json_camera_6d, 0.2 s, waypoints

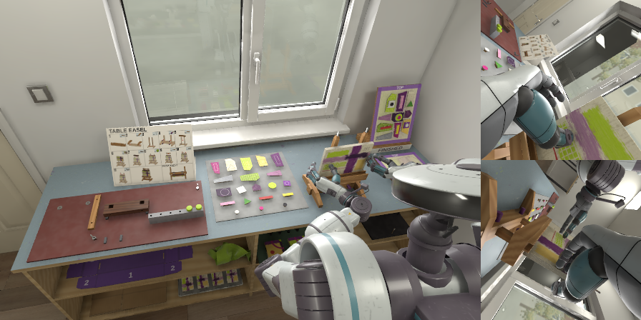R 635 -6 1370, -58 -57 58, -82 38 -43, 30, tips 21 33 153, 30 83 155, 6 83 154. L 377 33 1320, 2 -68 74, 100 3 1, 60, tips 21 -18 153, 34 -98 155, 9 -98 155. Base. Camera 1112, 2 -75 -67
{"right": {"position": [0.635, -0.006, 1.370], "rotation": [-0.024, 0.725, 0.688, -0.818, 0.382, -0.431], "gripper": 0.030, "thumb": [0.021, 0.033, 0.153], "index": [0.030, 0.083, 0.155], "middle": [0.006, 0.083, 0.154]}, "left": {"position": [0.377, 0.033, 1.320], "rotation": [0.026, -0.735, -0.677, 1.000, 0.030, 0.007], "gripper": 0.060, "thumb": [0.021, -0.018, 0.153], "index": [0.034, -0.098, 0.155], "middle": [0.009, -0.098, 0.155]}, "base": [0.000, 0.000, 0.000]}

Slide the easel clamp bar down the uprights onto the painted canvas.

{"right": {"position": [0.638, 0.003, 1.360], "rotation": [-0.024, 0.725, 0.688, -0.818, 0.382, -0.431], "gripper": 0.030, "thumb": [0.021, 0.033, 0.153], "index": [0.030, 0.084, 0.155], "middle": [0.006, 0.083, 0.155]}, "left": {"position": [0.378, 0.045, 1.306], "rotation": [0.026, -0.735, -0.678, 1.000, 0.029, 0.007], "gripper": 0.060, "thumb": [0.021, -0.017, 0.153], "index": [0.034, -0.098, 0.155], "middle": [0.009, -0.099, 0.155]}, "base": [0.000, 0.000, 0.000]}
